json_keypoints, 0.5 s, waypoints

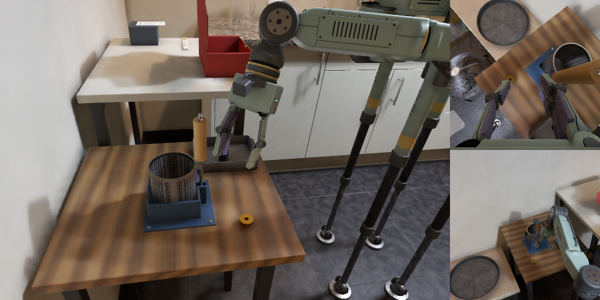R 620 445 155, 24 34 -91, 88 -48 5, 57. Base. Camera 627 925 479, 3 -83 -55, -100 -6 3
{"arm": {"points": [591.2, 404.0, 263.9, 586.2, 463.0, 152.7, 653.7, 426.4, 156.8]}, "base": [0.0, 0.0, 0.000]}

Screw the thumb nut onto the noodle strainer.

{"arm": {"points": [589.0, 473.5, 209.8, 552.0, 489.8, 90.0, 629.9, 472.2, 90.2]}, "base": [-0.3, 0.0, 0.000]}
